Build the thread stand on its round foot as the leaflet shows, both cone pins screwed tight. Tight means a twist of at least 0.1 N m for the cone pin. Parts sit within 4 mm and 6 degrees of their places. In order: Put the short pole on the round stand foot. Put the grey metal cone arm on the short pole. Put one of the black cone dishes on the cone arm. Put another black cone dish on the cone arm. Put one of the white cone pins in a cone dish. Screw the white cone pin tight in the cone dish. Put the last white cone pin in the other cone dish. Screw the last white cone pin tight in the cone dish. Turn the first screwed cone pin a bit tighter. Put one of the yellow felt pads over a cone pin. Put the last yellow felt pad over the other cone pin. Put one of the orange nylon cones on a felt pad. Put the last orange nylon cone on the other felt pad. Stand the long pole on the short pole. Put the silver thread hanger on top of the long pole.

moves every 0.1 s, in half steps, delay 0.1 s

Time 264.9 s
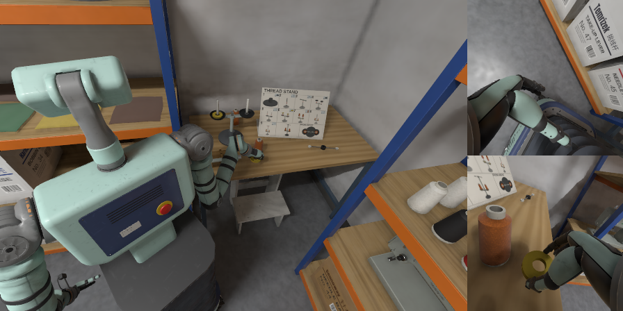C545 R543711457511591539598497482036t513506605i513571605m505538553e488696379 L356790328562543565559419497081t513510603i518411604m503411605e379692277

hold
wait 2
R500500500t502510500
hold
hold
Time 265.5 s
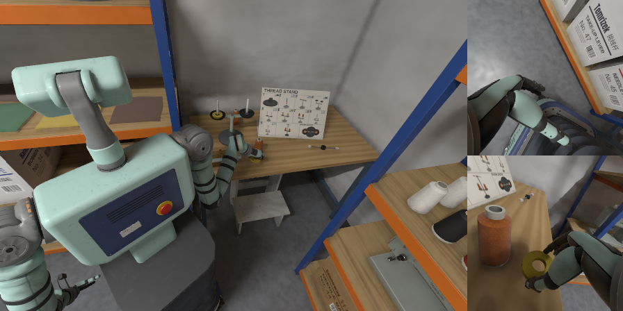C545 R543711457511591539598497481036t514506605i513571605m505538553e488696379 L356790328562543565559419497081t513510603i518411604m503411605e379692277

R500498500
hold
B500499499
B499493490
B498482473
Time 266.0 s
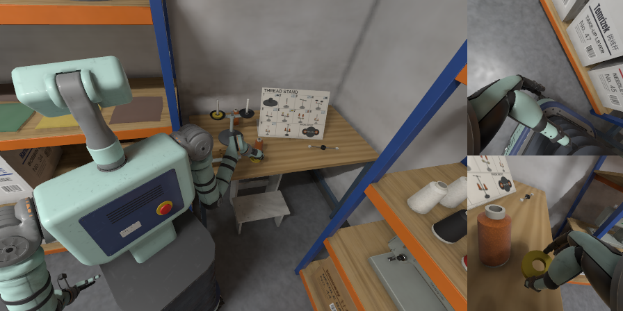C545 R543711457511591539598497481036t514506605i513571605m505538553e488696379 L356790328562543565559419497081t513510603i518411604m503411605e379692277

B496470457
B494462446
B494459441
Rt499509499 B495461444
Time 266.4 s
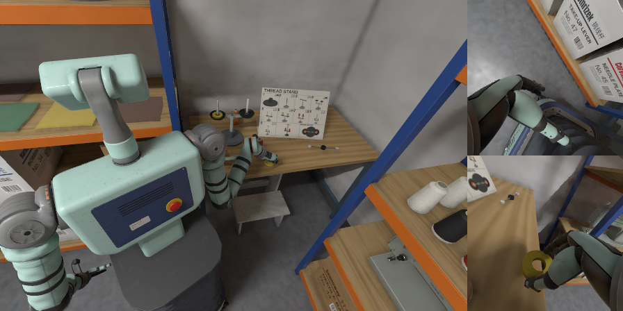C545 R566711450515591538595497469036t514506605i513571605m505538553e503696379 L366790344570543558558419490081t513510603i518411604m503411605e383692291

B496469455
B497480471
hold
hold
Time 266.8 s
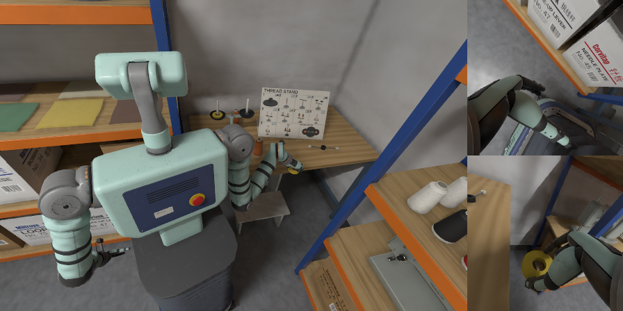C545 R593712440520592535590497457036t514506604i513571605m505538553e520696377 L380790361577544547557420482081t513510603i518411604m503411605e388692306

hold
hold
hold
hold
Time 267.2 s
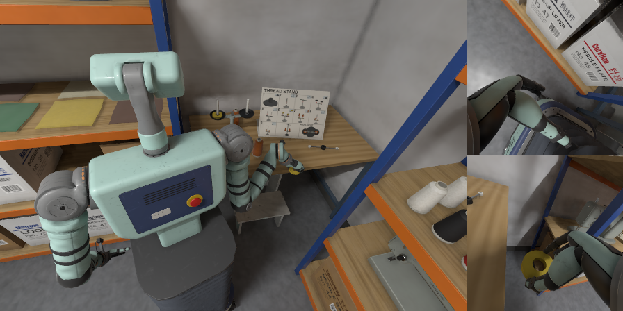C545 R592711439520591535590497456036t514506604i513571605m505538553e520696377 L379790361577543547556419482081t513510603i518411604m503411605e389692307

hold
hold
R480476523500492500500
R462458546500484500500
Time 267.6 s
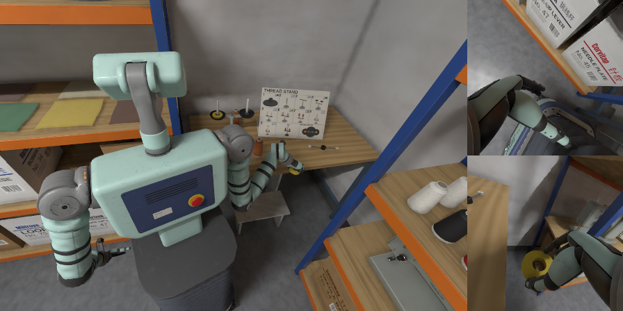C545 R593711439520591535590497456036t514506604i513571605m505538553e520696377 L379790361577543547556419482081t513510603i518411604m503411605e389692307

R454450557500480500500
R451448560500478500500e495502542
R449444561500478500500e498500547
R448442564500478500500e494498558
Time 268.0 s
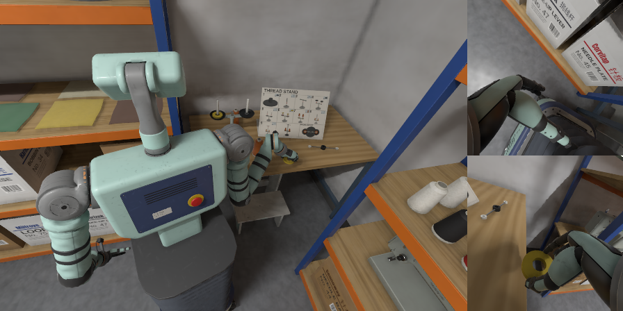C545 R583701451515591538595497470036t514506604i513571605m505538553e518697385 L379790361577543547556419482081t513510603i518411604m503411605e389692307

R447440567500476500500e491494566
R446440565500476500500e489492567
R446442565501476502500e488488569
R447442567501476502500e485484573
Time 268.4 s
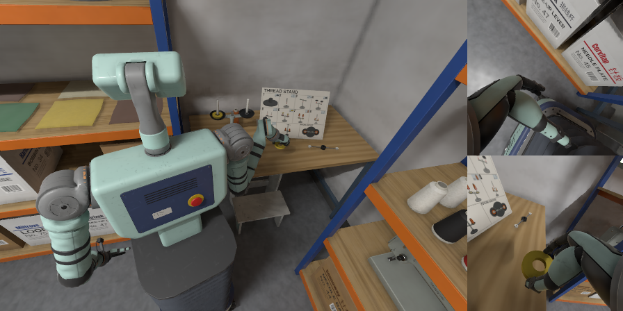C545 R571689466509592539599496487036t514506604i513571605m505538553e517695399 L379790361577543547556419482081t513510603i518411604m503411605e389692307

R447442567500476500500e484480574
R446440565500478500500e483476572
R446440565500478500500
R446440565500476500500t501509500
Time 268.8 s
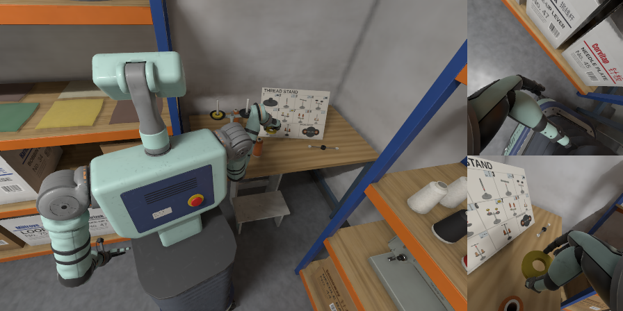C545 R559676481501592540600497505036t514506604i513571605m505538553e513691416 L379790361577543547556419482081t513510603i518411604m503411605e389692307

R446440565501476502500
R448440564503476501500e483462563
R446440565502476499500e488460559
R446440565500476500500e485454558
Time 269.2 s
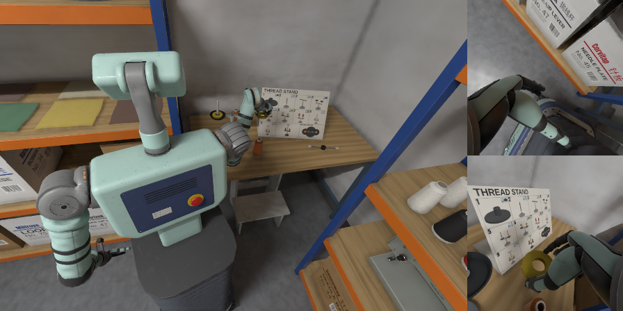C545 R547664496494592539597497523036t514506604i513571605m505538553e509683431 L379790362577543547556419482081t513510603i518411604m503411605e389692307

R448440564501476502500
R449442561503476501500
R453454555503480501500
R461468545503486501500
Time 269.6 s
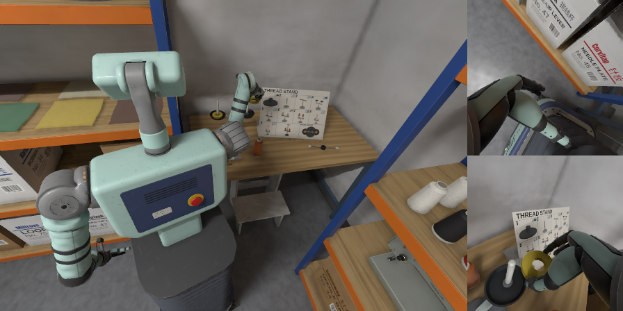C545 R535651511487592537592497540036t514506604i513571605m505538553e505672444 L379790361577543547556419482081t513510603i518411604m503411605e389692307

R477496526
R493518510e513514490
R500516500500498500500e515514489
R501504497
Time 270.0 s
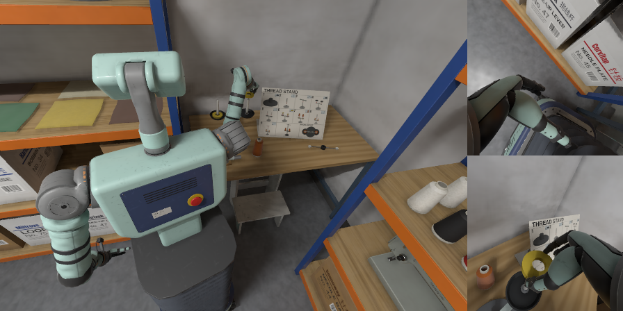C545 R530650518484592537589497546036t514506604i513571605m505538553e505669446 L379790361577543547556419482081t513510603i518411604m503411605e389692306

hold
hold
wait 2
R503496496
hold
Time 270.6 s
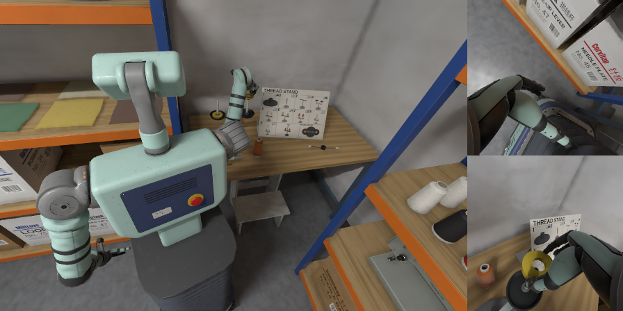C545 R530651518484592536589497546036t514506604i513571605m505538553e505670446 L379790361577543547556419482081t513510603i518411604m503411605e389692307

hold
hold
R501504497502500499500
R502512499
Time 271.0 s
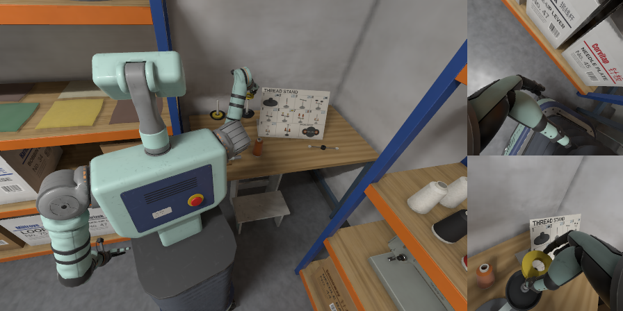C545 R530651517484592537589497546036t514506604i513571605m505538553e505670446 L379790361577543547556419482081t513510603i518411604m503411605e389692307

R502510499
R502506499
R501506497
R499508498
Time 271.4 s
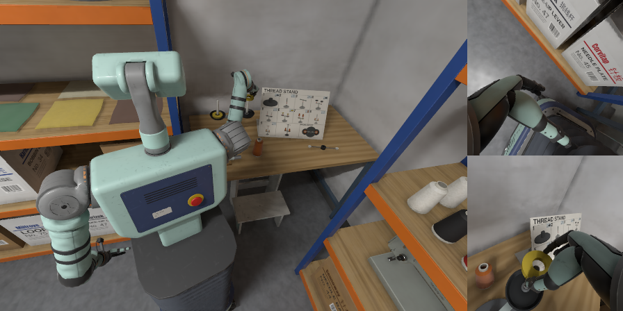C545 R530654518484592537589496546036t514506604i513571605m505538553e507671444 L379790361577543547556419482081t513510603i518411604m503411605e389692307

R499520498
R501534497
R501540497
R501542497
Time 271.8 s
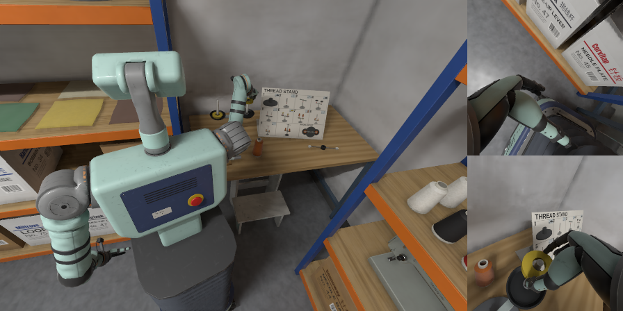C545 R530660518484592537589496546036t514506604i513571605m505538553e508675441 L379790361577543547556419482081t513510603i518411604m503411605e389692307

R501542497e520524473
R501540497
R502540499
R500540500
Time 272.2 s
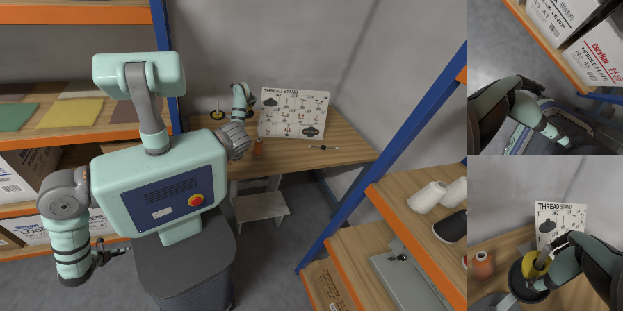C545 R530670518485592537589496546036t514506604i513571605m505538553e511680435 L379790361577543547556419482081t513510603i518411604m503411605e389692306

R499540498
R501538497
R501522497
hold
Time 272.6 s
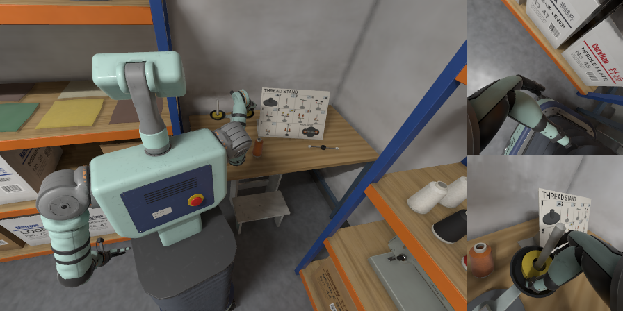C545 R530679518485592537589496546036t514506604i513571605m505538553e514683430 L379790361577543547556419482081t513510603i518411604m503411605e389692306

hold
Rt499510500
Rt499507500i500493500
Rt500502500i500498500
R499494498t501499500i500501500
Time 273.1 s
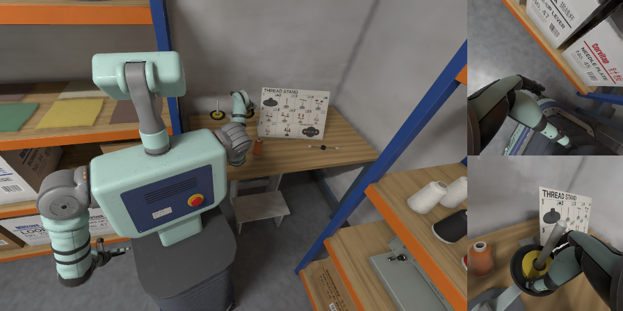C545 R530679518484592537589496546036t514506604i513571606m505538553e514683430 L379790361577543547556419482081t513510603i518411604m503411605e389692306

Ri500501500
R501494497t500498500i500502500
Rt500498500i500502500
R501490497t500496500i501504500m500500501
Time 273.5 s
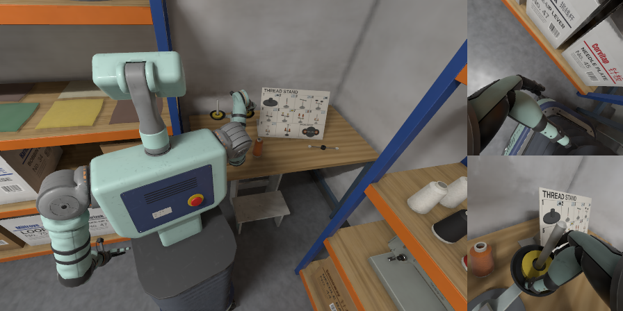C545 R530679518484592537589496546039t514504604i512573605m505538553e514683430 L379790361577543547556419482081t513510603i518411604m503411605e389692306

R501468497t499497500i500504500m500499505e498490514
R499442498e489480529
R499418498m500500505e476468544
R500404500t499501500m500500505e472456553
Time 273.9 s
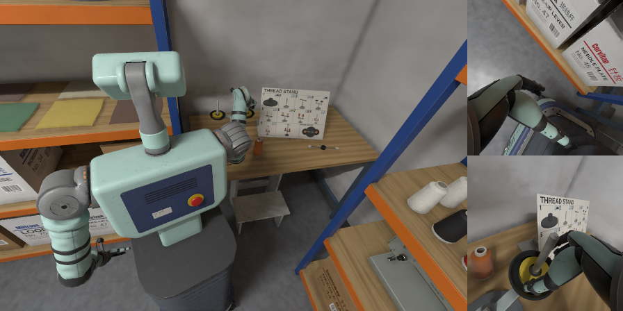C545 R530672518484591537589496546044t514501604i513577606m505537556e513681433 L379790361577543547556419482081t513510603i518411604m503411605e389692306

R495414513499496498500m500500504
R488440527496490495500m500499503
R483488539491480491500
R478532548488472488500m500500501
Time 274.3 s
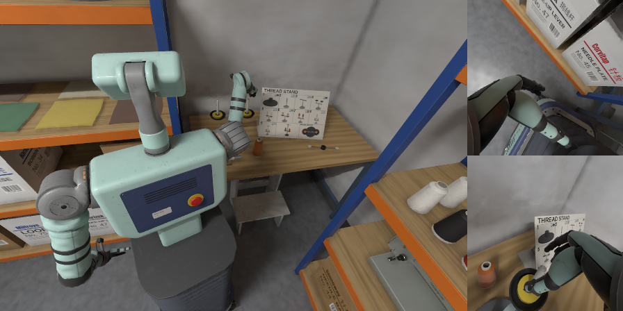C545 R529655521484592535587496550043t513501604i513577606m505537561e508671444 L379790361577543547556419482081t513510603i518411604m503411605e389692307

R477552550487468486500
R477556550488468488500
R477556550488468488500
R477556550490466487500e534480511
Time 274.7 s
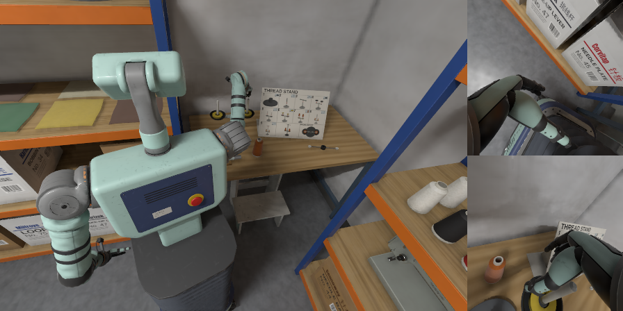C545 R524665532487597521573495568043t513502604i513577606m505537562e514668446 L379790361577543547556419482081t513510603i518411604m503411605e389692306

R475556551490466487500e527474516
R476556549488468488500e513466523
R477554546489470490500
R480550542491472491500
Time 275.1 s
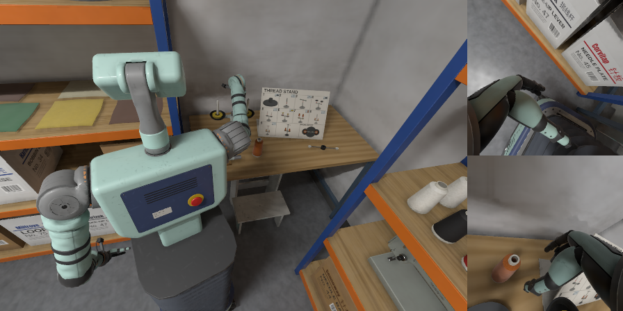C545 R519678543493599508553496584043t513502604i512577606m505537562e519662451 L379790361577543547556419482081t513510603i518411604m503411605e389692306

R482540537493476490500
R486530526494482492500
R492516512498490496500
hold
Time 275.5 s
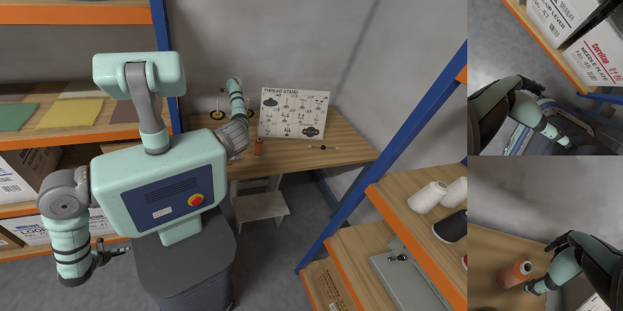C545 R515688551500600500538500593043t513502604i512577606m505537562e516652456 L379790362577543547556419482081t513510603i518411604m503411605e389692306

R501498497
hold
hold
Rt500499500i501502500m500500503
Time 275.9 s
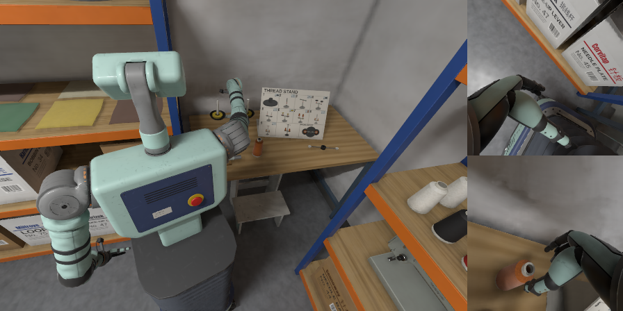C545 R515689552500600501536499593043t513502604i512577606m505537562e516652456 L379790361577543547556419482081t513510603i518411604m503411605e389692306

Rt500495500i502505500m499503518
Rt500492500i504509499m498522536
Rt500492500i504509499m498544538
Rt500494499i503506499m499544523
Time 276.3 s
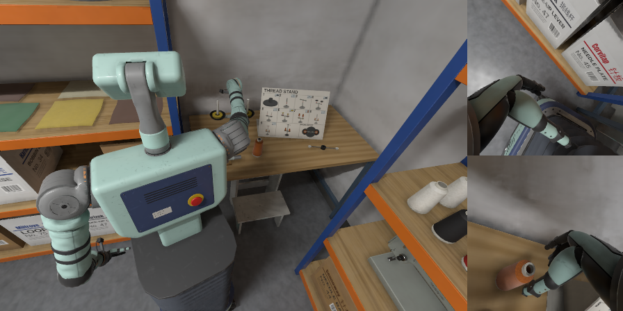C545 R515689552500600501536499593058t513495604i515585605m504547592e516652456 L379790361577543547556419482081t513510603i518411604m503411605e389692306

Rt500496499
Rt500497499m500514500
Rm500508499
hold
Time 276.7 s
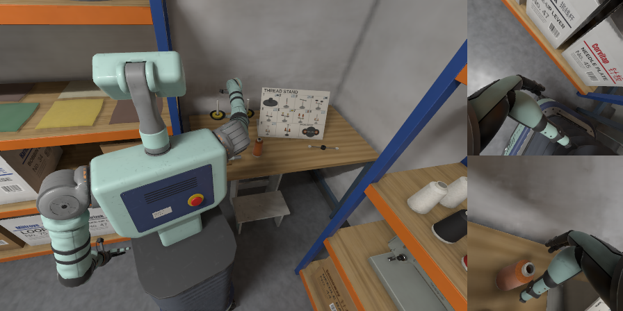C545 R515689552500600501536499593080t513490603i518589604m503586606e516652456 L379790361577543547556419482081t513510603i518411604m503411605e389692306

Rt500505501i500499500m500499499
R499502498500498500500t500509501i500493501m500492500
R498508496m500489500
R500512496t500506500i500494500m500494500
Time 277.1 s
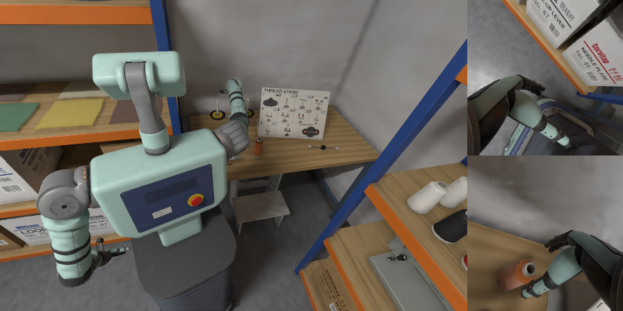C545 R515689552500600501536499593075t513496604i517584605m503583605e516652456 L379790361577543547556419482081t513510603i518411604m503411605e389692306

R498514496498498501500t500504500i500495500m500496500
R498524496i500498500m500499500
R499534498500500500500i500497500m500499500
R501540497i500498500m500499500
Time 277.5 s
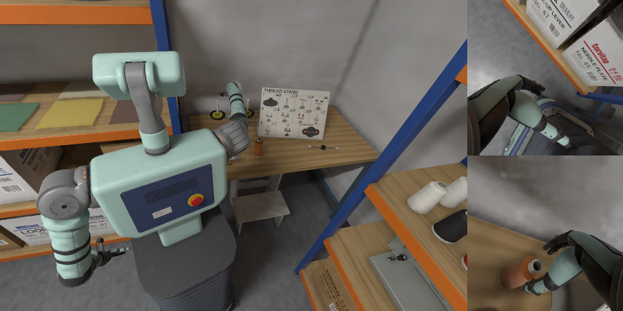C545 R515695552500600500535501594065t513501604i517579605m503578605e515653456 L379790361577543547556419482081t513510603i518411604m503411605e389692306

R501540497
R501530497
R499516498
hold
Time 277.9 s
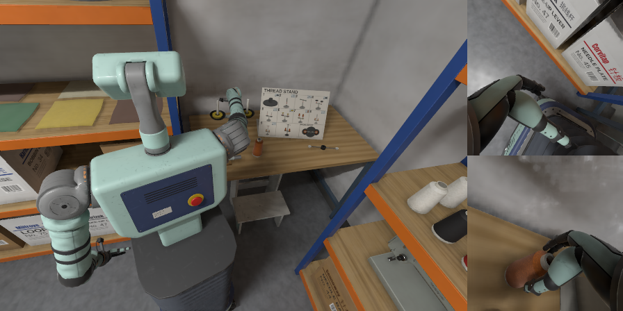C545 R515703552500600500535500594063t513501604i517577605m503577605e514653456 L379790361577543547556419482081t513510603i518411604m503411605e389692306

R500498496
Rt500502500i500498500m500498500
R501496497t500506500i500495500m500495500
Ri500494500m500495500
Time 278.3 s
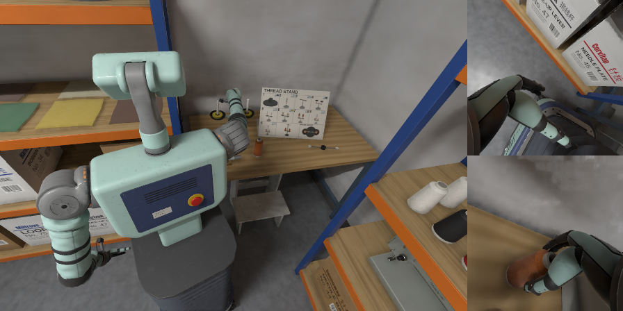C545 R515704552500600500535500594061t513502604i517576605m503576605e514653456 L379790361577543547556419482081t513510603i518411604m503411605e389692306

Rt500505500i500495500m500495500
Rt500505500i500495500m500495500
Rt500505500i500495500m500495500
Rt500505500i500495500m500495500
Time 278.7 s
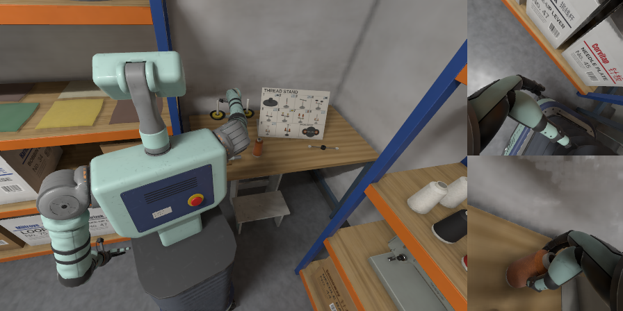C545 R515704552500600500535500594048t513509604i517569605m503570605e514653456 L379790361577543547556419482081t513510603i518411604m503411605e389692306

Rt500504500i500495500m500495500
Rt500504500i500498500m500495500
Rt500504500i500498500m500499500
Rt501511499i500494499m500498499
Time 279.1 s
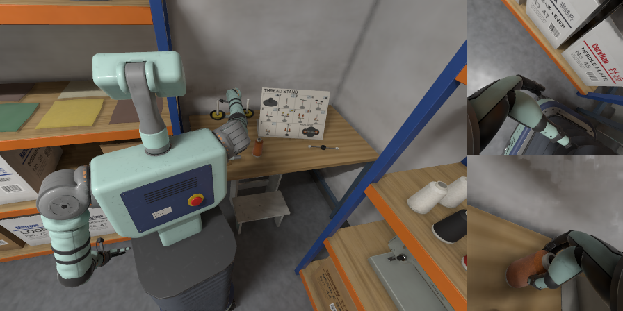C545 R515704552500600500535500594042t513511605i517566605m503566606e514653456 L379790361577543547556419482081t513510603i518411604m503411605e389692306

Rt501517497i500490498m500496498
hold
Rt501517497i500489498m500493499
hold
Ri500488498
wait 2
R501476497
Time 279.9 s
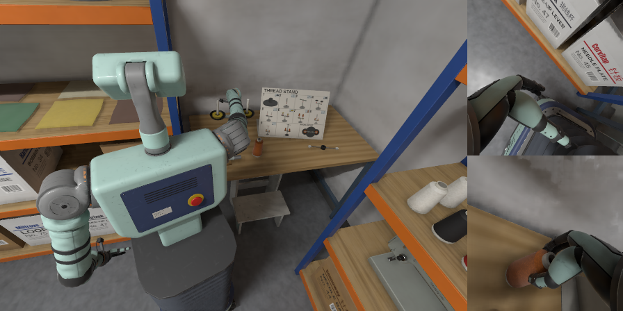C545 R515704552500600500535500594039t513513604i518565605m503566605e514653456 L379790361577543547556419482081t513510603i518411604m503411605e389692306

R498450496
R497428493500492500500
R493416485500480500500
R492410482500472500500
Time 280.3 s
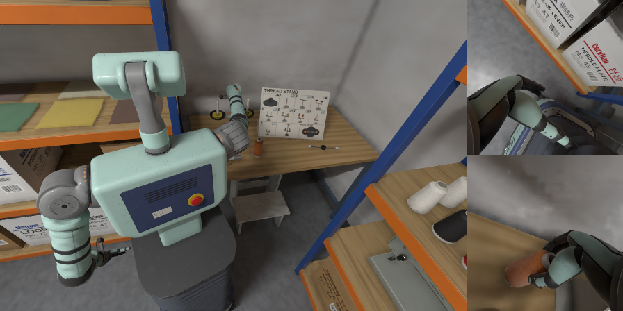C545 R515695552500600500533500594039t513513604i518565605m503565605e516654456 L379790362577543547556419482081t513510603i518411604m503411605e389692306

R489412481500466500500
R489414481500464500500
R489414481498464501500
R488412479498464501500
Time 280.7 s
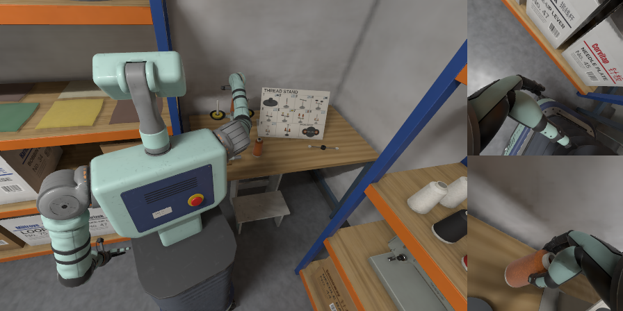C545 R513677548500600500509500600039t513513604i518565605m503565605e520654455 L379790361577543547556419482081t513510603i518411604m503411605e389692306

R488412479500464500500
R488410479500464500500
R488410479498464501500
R485414478498464501500
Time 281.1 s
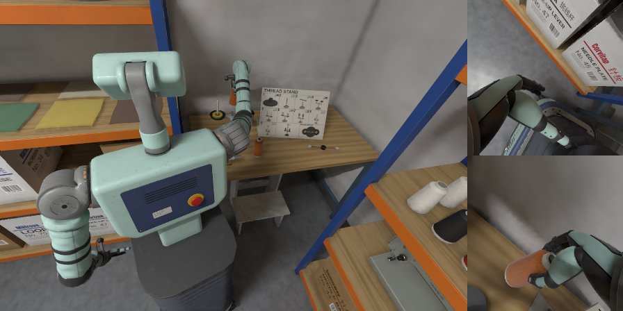C545 R510658544500600500482500598039t513513604i518565605m503565605e520648457 L379790361577543547556419482081t513510603i518411604m503411605e389692306

R485414476498464501500
R484414474498464501500
R484414470501464502500
R478420462501464502500
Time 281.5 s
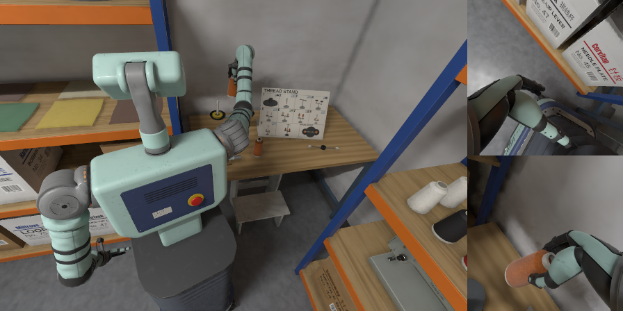C545 R507641539500600499457501590039t513513604i518565605m503565605e519638461 L379790361577543547556419482081t513510603i518411604m503411605e389692306

R473430455498464501500e493464508
R465450444498464501500e504486503
R458474433500464500500e528510494
R456490428500464500500e553514486
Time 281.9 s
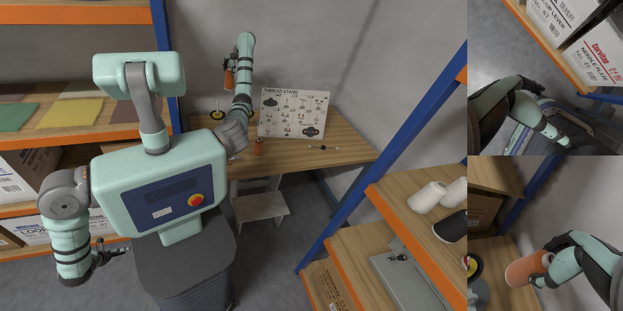C545 R501627530500600500434500575039t513513604i518565605m503565605e518633462 L379790361577543547556419482081t513510603i518411604m503411605e389692306

R454496424496464502500e557506485
R458502429495468503500
R463510440497474504500
R476518463497484504500
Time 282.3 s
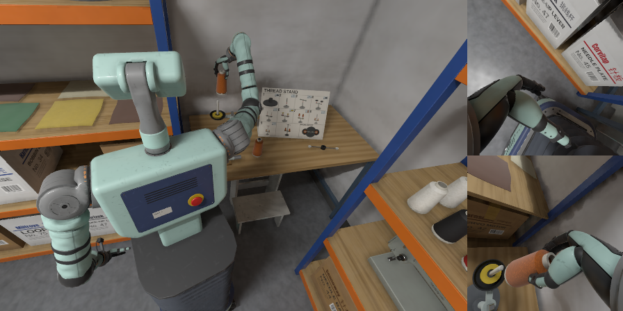C545 R491627515501600500417501556039t513513604i518565605m503565605e529636459 L379790361577543547556419482081t513510603i518411604m503411605e389692306

R490526483
R497518493
hold
hold
